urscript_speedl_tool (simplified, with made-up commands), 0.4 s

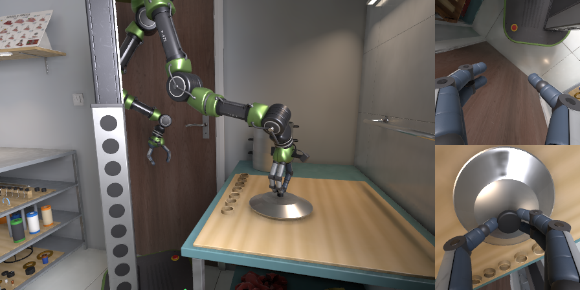R 209 285 770, -6 100 -6, -67 -8 -73, 27, tips 0 -22 144, 12 21 147, -12 24 146. L -333 331 1353, 14 99 5, -93 15 -33, 64, tips 0 41 145, 12 -40 146, -12 -40 146. Base. Camera 1163, 0 18 98, 100 1 0

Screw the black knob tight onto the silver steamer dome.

right: speedl(in_tool([0.004, 0.002, -0.002, 0.01, -0.12, 1.79]), a=5)
right: rq_move(230)
right: set_thumb([0.000, 0.000, 0.000])
right: set_index([0.000, 0.000, 0.000])
right: set_middle([0.000, 0.000, 0.000])
left: speedl(in_tool([0.000, 0.000, 0.000, 0.00, 0.00, 0.00]), a=5)
left: rq_move(125)
left: set_thumb([0.000, 0.000, 0.000])
left: set_index([0.000, 0.000, 0.000])
left: set_middle([0.000, 0.000, 0.000])
set_base([0.000, 0.000, 0.000])
